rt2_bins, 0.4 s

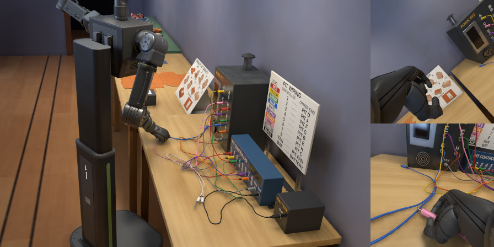R 270 -62 2, 42 27 -86, 54 -84 0, 3, tips 15 27 90, 15 48 92, 5 37 57, -8 35 50, -18 34 46. L 400 299 353, 29 -17 -94, -82 47 -34, 13, tips 14 -22 90, 14 -58 92, 5 -37 62, -8 -34 55, -18 -33 50. Base. Camera -1005 -1518 994, 64 65 -42, 73 -68 5

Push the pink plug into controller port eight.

0 121 113 158 139 132 112 255 129 130 127 129 126 128 128 129 126 128 129 126 128 128 126 128 128 128 128 128 128 213 128 128 128 128 128 128 128 128 128 128 128 128 128 128 128 128 128 128
